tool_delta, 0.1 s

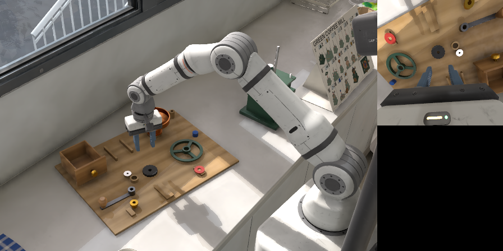R -125 1119 1255, 1 100 0, -92 1 -38, 42. Base. Camera 1233, 1 64 77, 100 -2 0

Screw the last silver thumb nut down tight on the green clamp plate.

R509536517500500479500 B500500500
